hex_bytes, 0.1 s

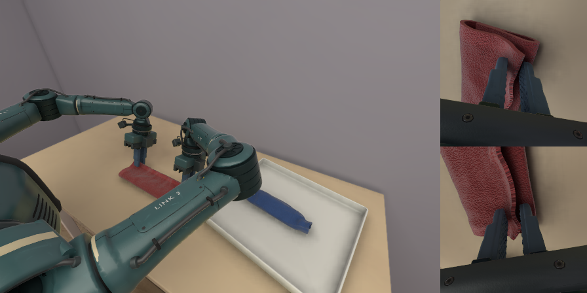R -104 515 488, -16 95 -28, 49 32 81, 16. L -304 512 612, -17 94 -28, 49 33 81, 16. Base. Camera 548, 1 58 82, 100 -1 0

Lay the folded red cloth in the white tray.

7FA8107A07978178AB9928078067A379F7F173F9A5800800800
